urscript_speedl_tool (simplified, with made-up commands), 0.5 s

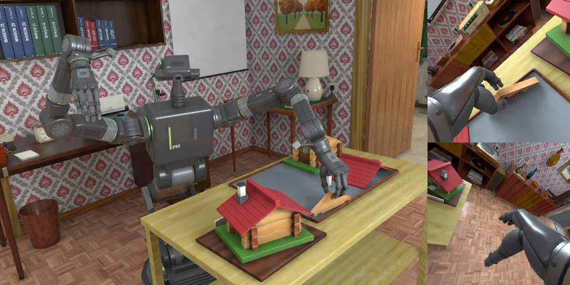R -385 238 1118, 0 100 0, 38 0 -93, 96, tips 15 -12 123, 21 106 124, 4 106 125, -13 107 122, -28 104 102. L 366 578 1156, 0 100 0, -54 0 84, 31, tips 15 -24 124, 24 -70 126, 6 -70 126, -10 -40 66, -22 -39 59. Base. Camera 1445, -2 31 95, 100 7 0

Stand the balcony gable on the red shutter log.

right: speedl(in_tool([0.000, 0.001, 0.000, 0.00, 0.00, 0.00]), a=5)
right: rq_move(0)
right: set_thumb([0.000, 0.000, 0.000])
right: set_index([0.000, 0.000, 0.000])
right: set_middle([0.000, 0.000, 0.000])
right: set_ring([0.000, 0.000, 0.000])
right: set_little([0.000, 0.000, 0.000])
left: speedl(in_tool([0.000, 0.000, 0.027, 0.00, 0.00, 0.00]), a=5)
left: rq_move(178)
left: set_thumb([0.000, -0.003, 0.000])
left: set_index([0.000, 0.005, 0.000])
left: set_middle([0.000, 0.003, 0.000])
left: set_ring([0.000, 0.000, 0.000])
left: set_little([0.000, 0.000, 0.000])
set_base([0.000, 0.000, 0.000])
